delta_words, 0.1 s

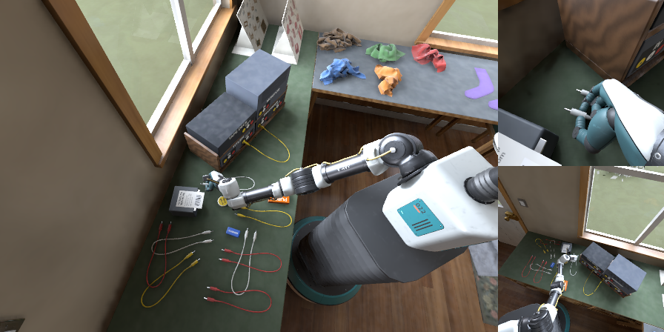R -177 1047 459, -59 80 -12, 1 16 99, 1, tips 17 35 105, 18 57 108, 7 45 63, -10 41 57, -22 41 51. Base. Camera 1054, 3 88 48, 100 -3 0

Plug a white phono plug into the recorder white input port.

R left 3 up 12 away 1 tipnear 7 cw 8 tipleft 4 close 1t501503499i501496498m500500500r500501499l500500500 B500500500
